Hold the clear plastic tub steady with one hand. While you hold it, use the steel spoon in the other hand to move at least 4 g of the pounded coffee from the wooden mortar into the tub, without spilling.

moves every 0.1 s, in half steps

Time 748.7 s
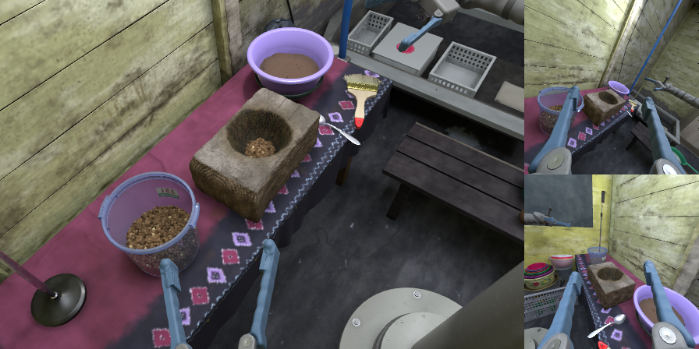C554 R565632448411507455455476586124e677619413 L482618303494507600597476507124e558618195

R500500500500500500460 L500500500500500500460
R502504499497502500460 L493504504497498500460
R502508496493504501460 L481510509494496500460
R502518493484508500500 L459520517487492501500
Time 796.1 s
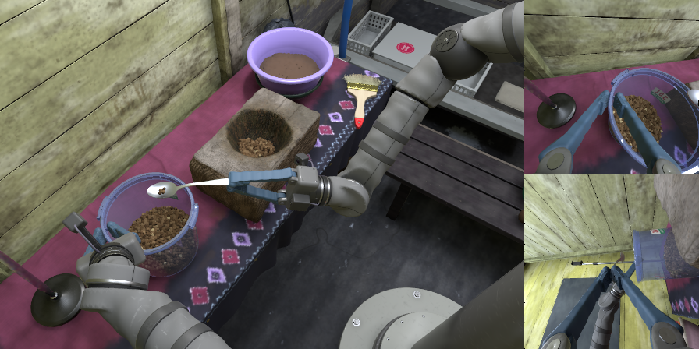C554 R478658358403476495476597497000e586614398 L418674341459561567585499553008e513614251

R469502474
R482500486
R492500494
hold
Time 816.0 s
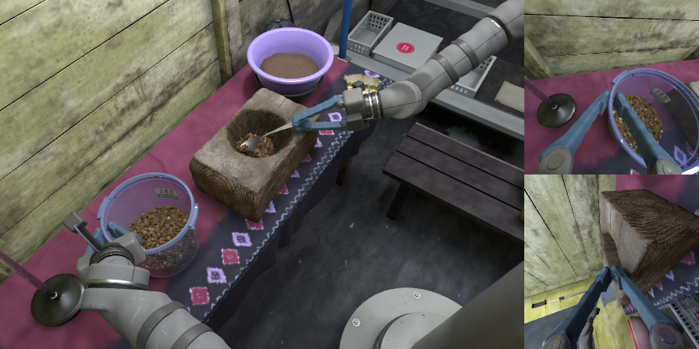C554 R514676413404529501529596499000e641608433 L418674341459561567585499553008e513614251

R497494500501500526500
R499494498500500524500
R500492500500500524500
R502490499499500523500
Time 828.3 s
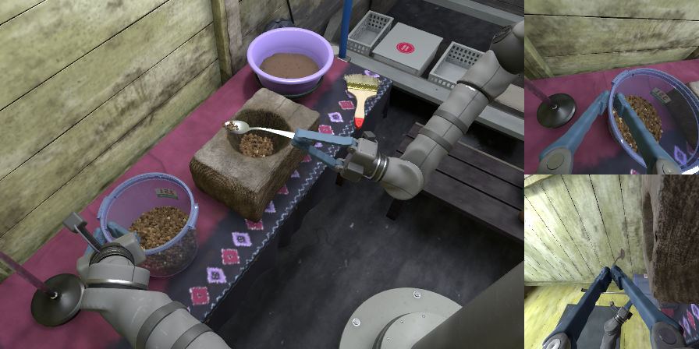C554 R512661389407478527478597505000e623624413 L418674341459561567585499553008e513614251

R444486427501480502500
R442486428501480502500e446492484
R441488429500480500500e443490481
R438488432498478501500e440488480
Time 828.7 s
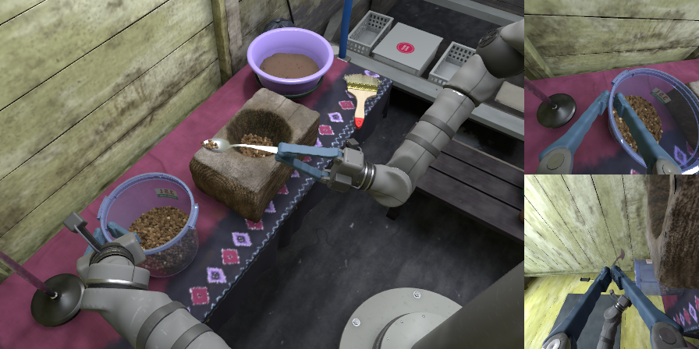C554 R502659377404476517476597503000e615624410 L418674341459561567585499553008e513614251

R436490433500478500500e441488475
R432494437500478500500e438488472
R429498440500478500500
R426500443500478500500
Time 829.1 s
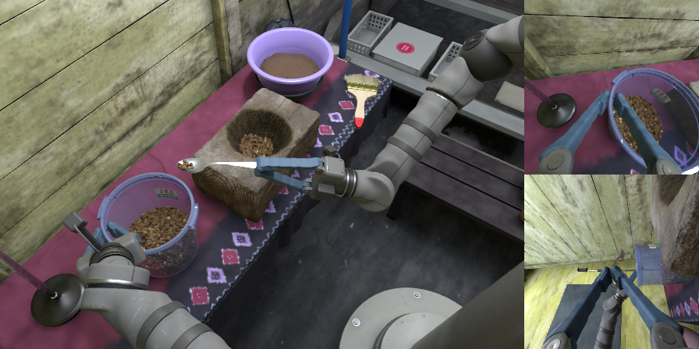C554 R492658368403476506475597500000e604622406 L418674341459561567585499553008e513614251

R427502444500478500500
R432502450502480499500
R443502457500482497500
R457502469500486497500
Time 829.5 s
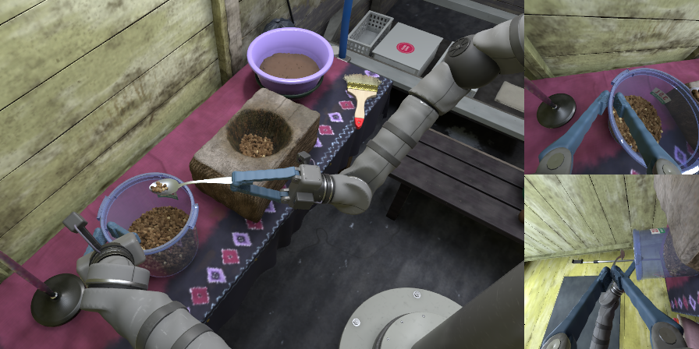C554 R479658358403475493475597497000e595620399 L418674341459561567585499553008e513614251

R470502478
R482500489
R492500494500498500500
hold
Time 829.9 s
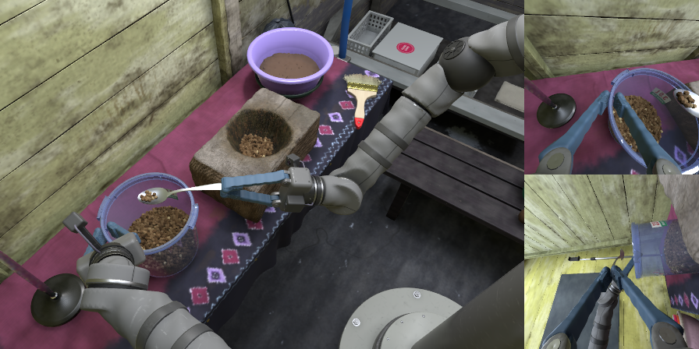C554 R475658356403476489476597496000e592619396 L418674341459561567585499553008e513614251

hold
hold
hold
hold
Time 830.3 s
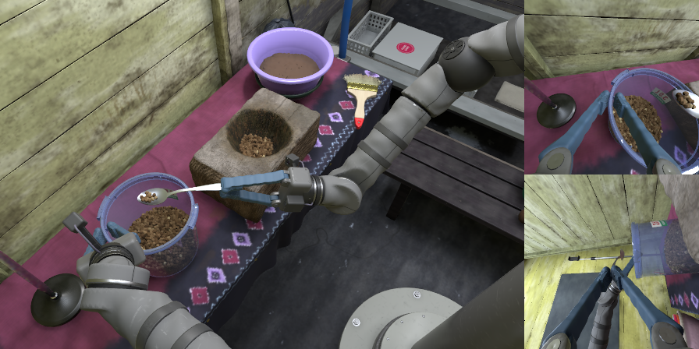C554 R475658355404476489476597496000e591619396 L418674341459561567585499553008e513614251

hold
hold
hold
R500496500502500496500
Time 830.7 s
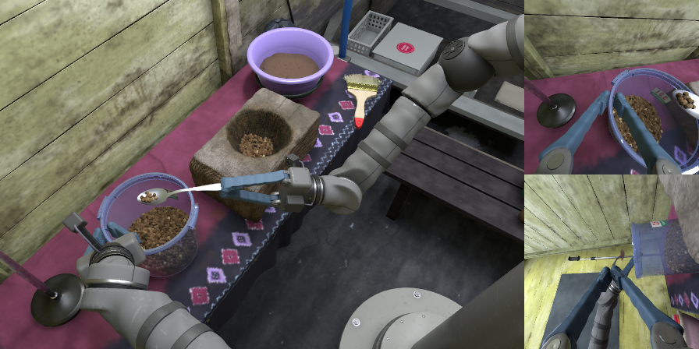C554 R475658355404476489476597496000e591619396 L418674341459561567585499553008e513614251

R500492500503500492500
R500482500505500482500
R500474500507500475500e500454567
R497466500511498467500
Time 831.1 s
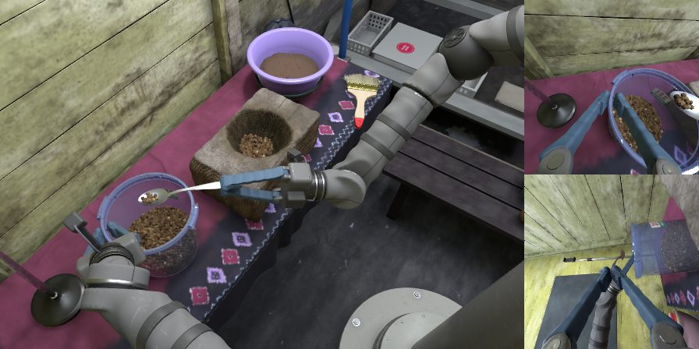C554 R475657355402482489482598497000e592616403 L418674341459561567585499553008e513614251

R495464497511498461500
R492462497513496457500
R489462494511496455500
R485462495513494454500
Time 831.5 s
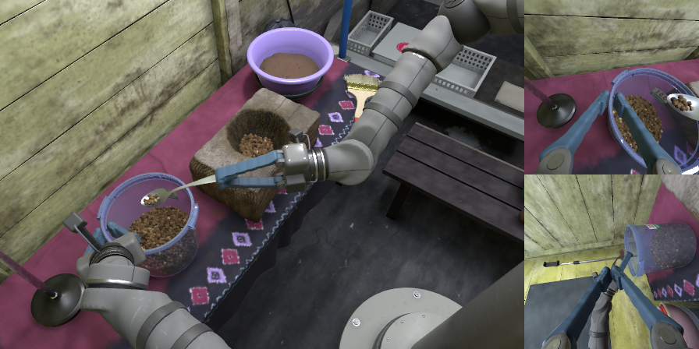C554 R474650355401508488508600504000e590604414 L418674341459561567585499553008e513614251

R482466492513494454500
R478468493513494454500
R476470491513496451500
R472472492513496451500e417342485
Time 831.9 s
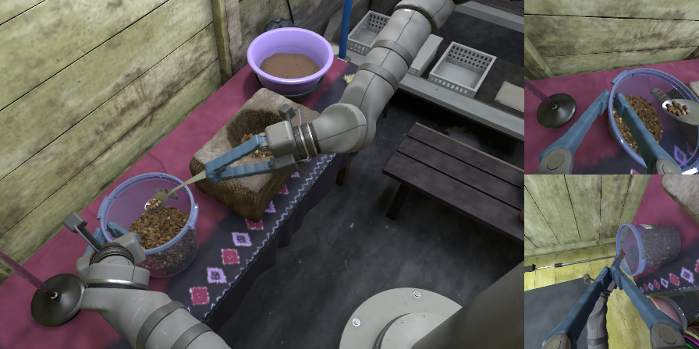C554 R470645354407534487533594512000e581586419 L418674341459561567585499553008e513614251

R469474492513496448500
R466478495513496448500
R465478496512496450500
R465480496512496453500e430338396
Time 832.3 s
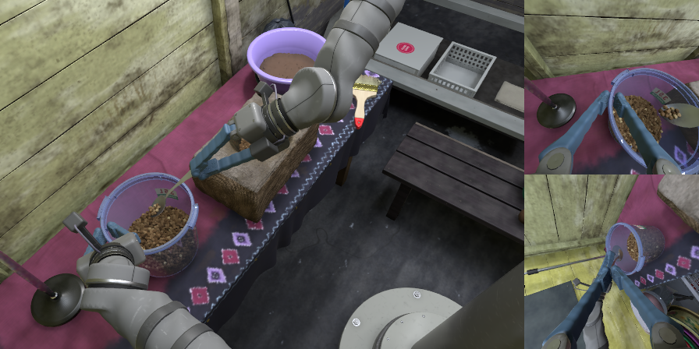C554 R466641353418556487554582519000e568558411 L418674341458561567585499553008e513614251

R462480496510496457500e441358381
R468484496509496465500e456392387
R472484495507498475500e469426404
R483488496504498486500e483458441
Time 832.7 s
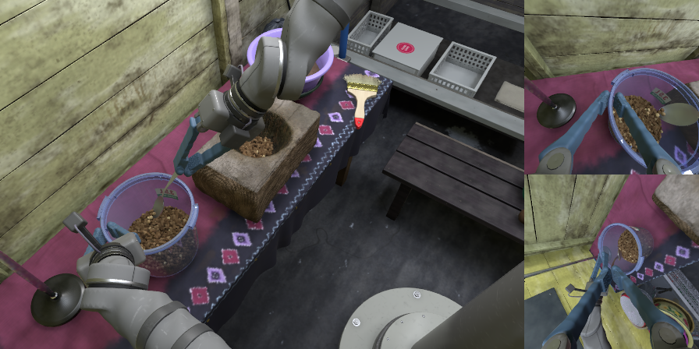C554 R460638352435575489572565525000e559539394 L418674341458561567585499553008e513614251

hold
hold
hold
hold
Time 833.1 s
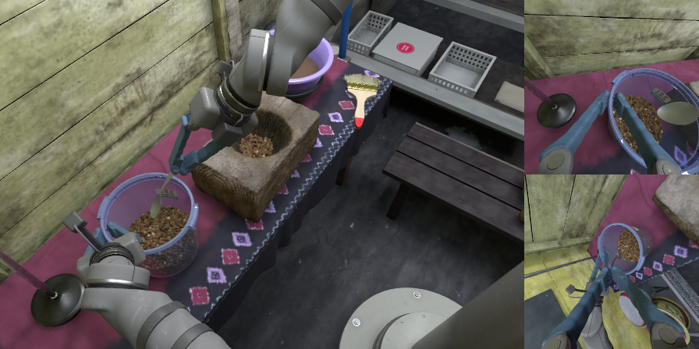C554 R458637352437577489573563526000e558536390 L418674341458561567585499553008e513614251

hold
hold
R510494505498500501500e508504525
R523488514498500504500e520510557
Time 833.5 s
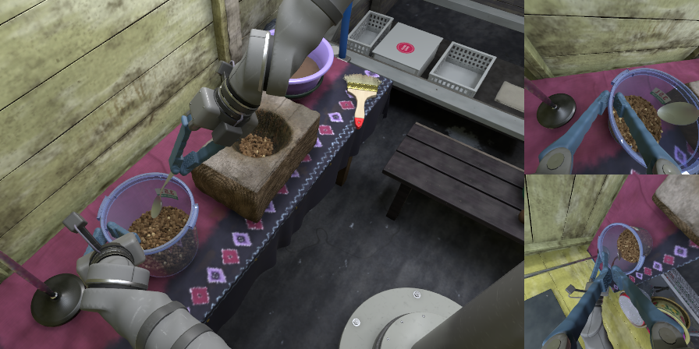C554 R458637352437577489573563526000e558537391 L418674341459561567585499553008e513614251

R545476527495500510500e543522603
R564464542493500514500e565528635
R581464556493504519500e585540652
R595470569493506522500
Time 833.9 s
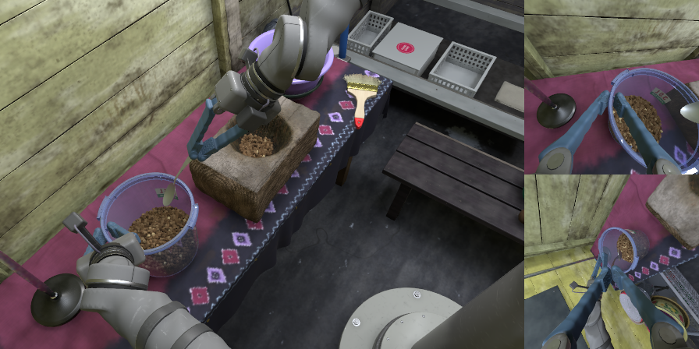C554 R468633358433573488569568524000e568540410 L418674341459561567585499553008e513614251

R603488575493510525500
R607500582491514526500
R609512585492518528500
R610520587494520529500
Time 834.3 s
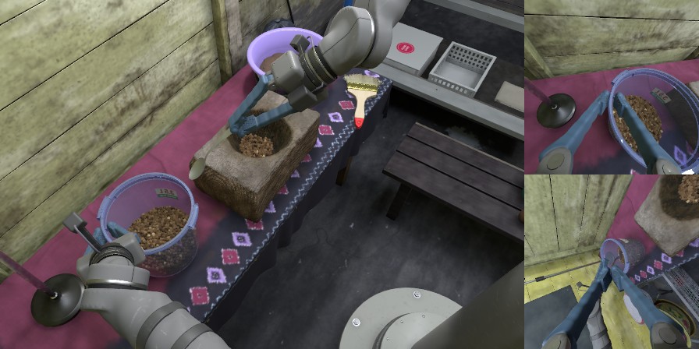C554 R486632371422562490560578516000e587553432 L418674341459561567585499553008e513614251

R610528587495522528500e642610577
R610534587495524528500e642604559
R611538584495526528500e642598543
R611540584498526528500e640592529
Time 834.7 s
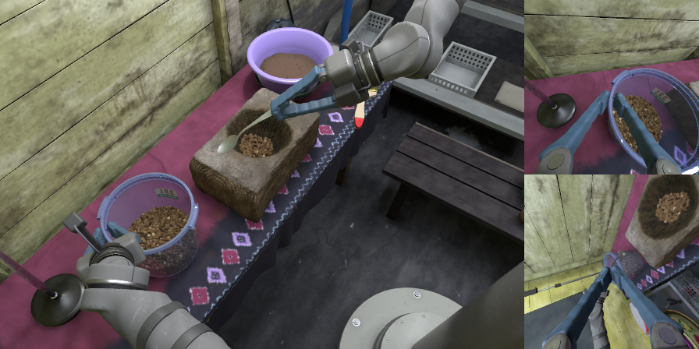C554 R504636385413549500549587507000e611570443 L418674341459561567585499553008e513614251

R609542582498526528500e635582517
R607544582500526527500e627572508
R605546581500526527500e618562501
R602546580501526526500e607554494
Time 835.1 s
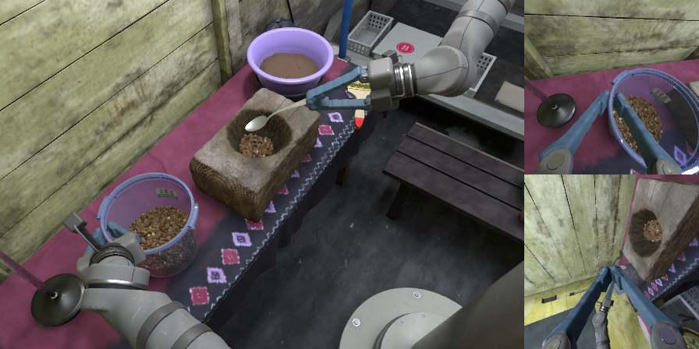C554 R522643399407535513535594500000e632583446 L418674341459561567585499553008e513614251

R601546579502526527500e594546489
R598544579502526527500e583542486
R595544579504526526500e571538483
R593544578504526526500e559538480
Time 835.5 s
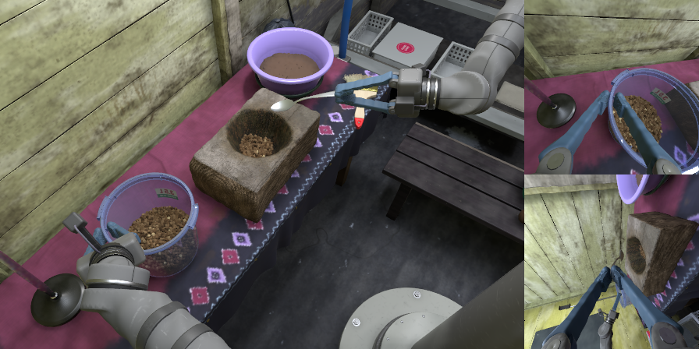C554 R538650412406521528521598497000e647589443 L418674341458561567585499553008e513614251

R587548575505526524500e547542478
R582556569504526523500e534548473
R571570560504524520500
R559584549505522517500
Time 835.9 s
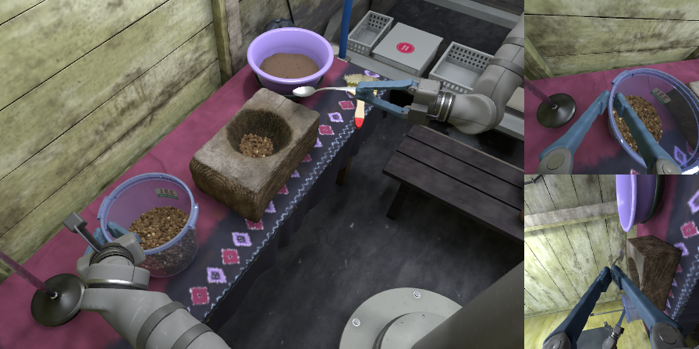C554 R552659424409507541507600497000e654596439 L418674341458561567585499553008e513614251

R544600538506518513500
R532616525506516510500e479590439
R523628517505516509500e469598429
R518632511504514507500e464600417
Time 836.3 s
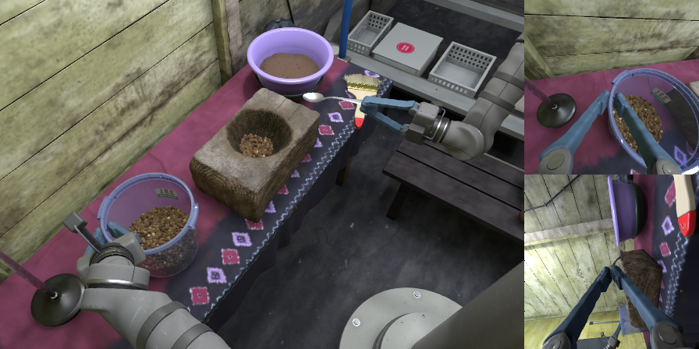C554 R559677429413498549499600501000e652611430 L418674341458561567585499553008e513614251

R515626505504514505500e463596410
R513620502504512505500
R509612498504508505500
R507604496503506503500
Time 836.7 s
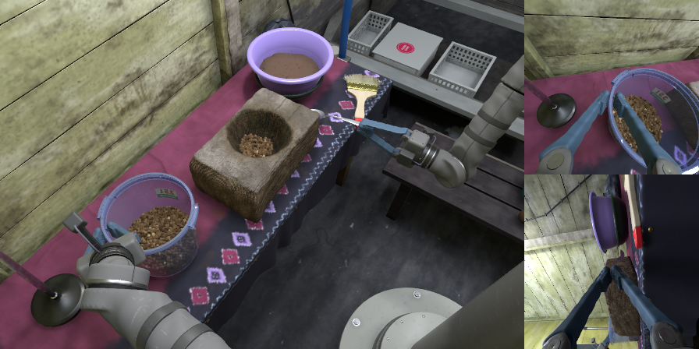C554 R561698430416493554494600504000e645627414 L418674341458561567585499553008e513614251

R502590496
R497572500
R495546504
hold
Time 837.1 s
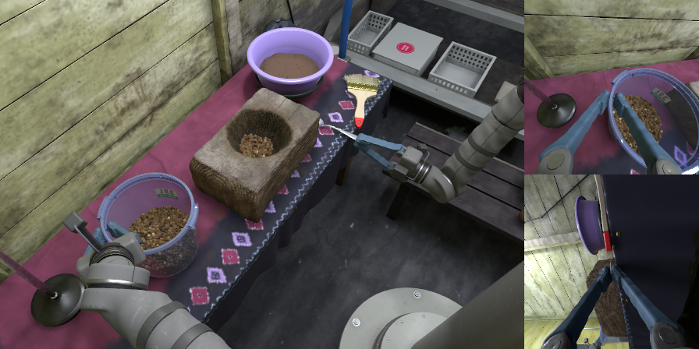C554 R561711429417491555493600505000e638636398 L418674341458561567585499553008e513614251

hold
R500502500
hold
hold
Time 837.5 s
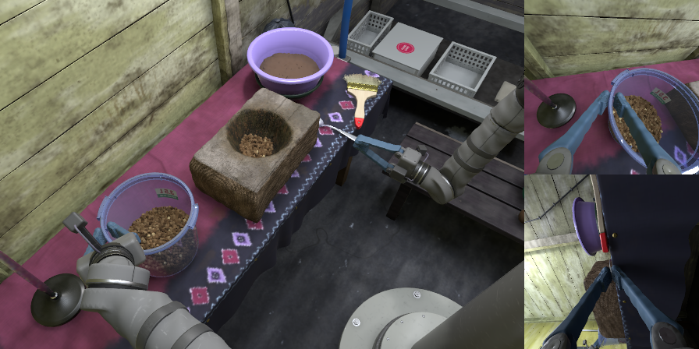C554 R561712430417492556494600505000e638636397 L418674341458561567585499553008e513614251

R500500500500500500538 L500500500498502501540
L500500500498500501540
L500500500498500501540
L500500500498500501540
L500500500500502500540
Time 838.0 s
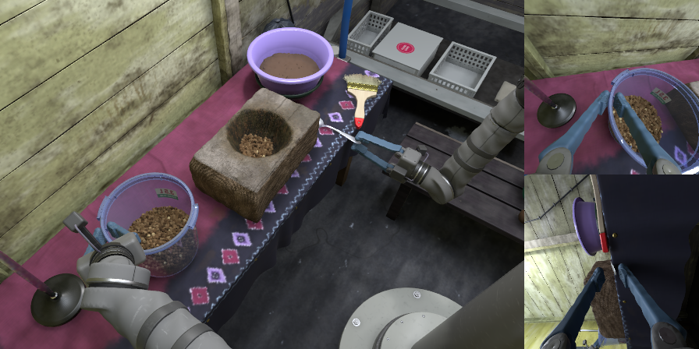C554 R561712430417492556494600505029e638636397 L418674341458562567585500553008e513614251

L500500500500502500540
L500500500500502500538
hold
hold
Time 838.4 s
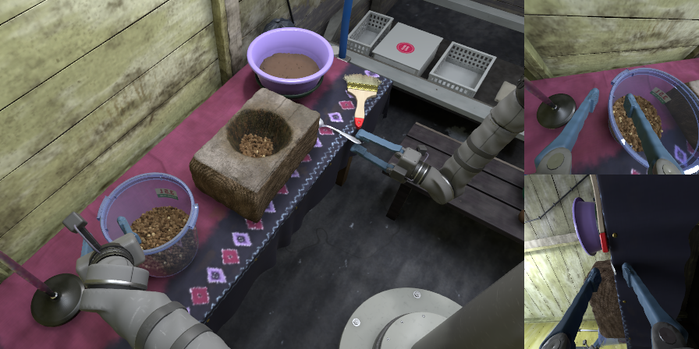C554 R561712430417493556494600505044e638636397 L418674341459562567585500552051e512614251

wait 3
L500498500
R503500497 L500496500
R512502489 L502488499e505504493
R525502480 L503476497
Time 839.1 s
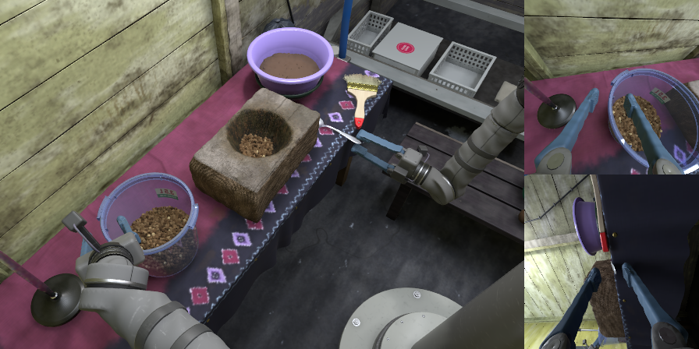C554 R562712429417493556494600505044e638636397 L418673340459562567585500552052e512614251

R542500472 L505458493
R553494464497500497500 L506440489
R558482460492502491500e557472553 L511430482
R556464461488502484500 L519426473
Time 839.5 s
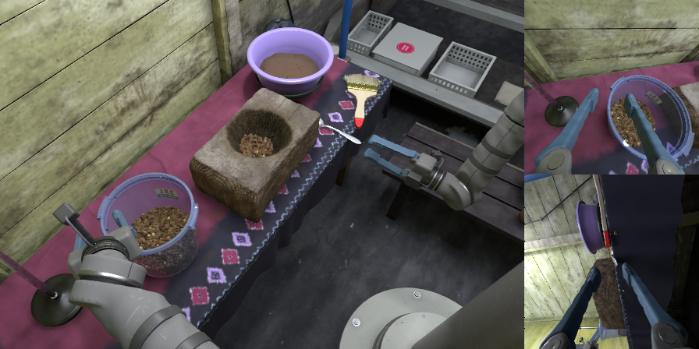C554 R570710423418497557497600502044e645635401 L419663338459562567585500553052e512613245

R552448462485504476500 L525424462500500500500
R552434465481504472500 L533422453
R548428466479504470500 L535426448
R537436473480502475500 L531440454
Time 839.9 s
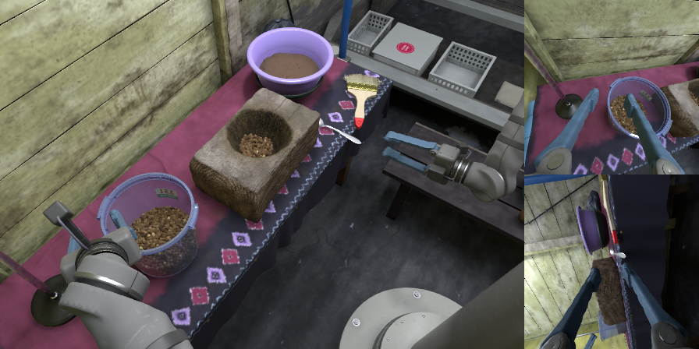C554 R578702418420514558512599492044e657623417 L424652332458562567585500553052e513610232

R525452480487502482500 L522458467
R514474488492500491500 L511476482
L505490493
hold
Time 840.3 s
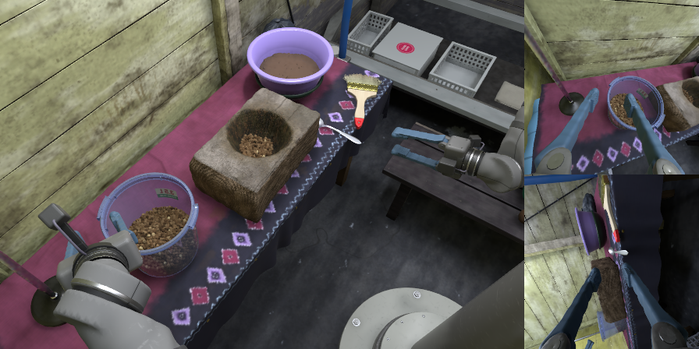C554 R581695415422525557520597485044e662616423 L426647327458562567585500553052e514608226

hold
hold
hold
hold
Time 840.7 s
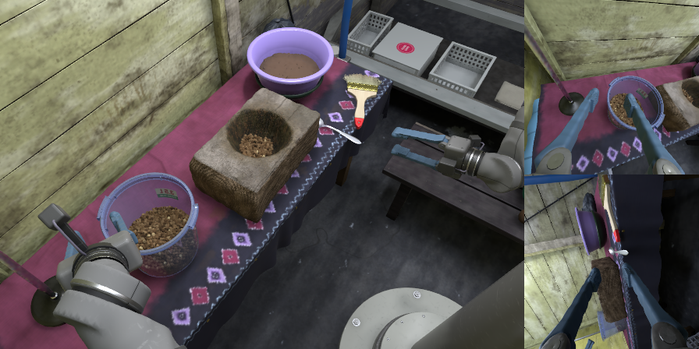C554 R581695415422524557519597485044e662616423 L426647327459562567585500553052e514608226

hold
hold
hold
hold
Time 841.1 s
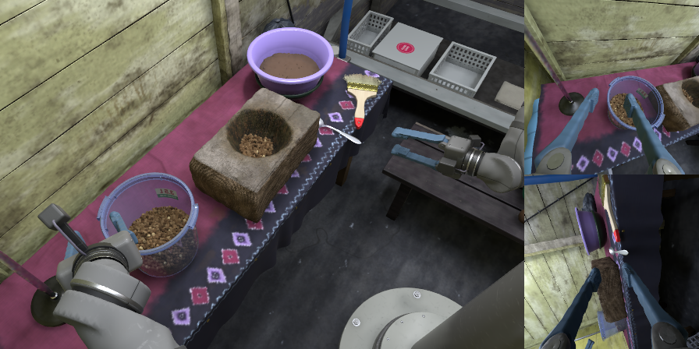C554 R581695415422524557519597485044e662616423 L426647327459562567585500553052e514608226

done
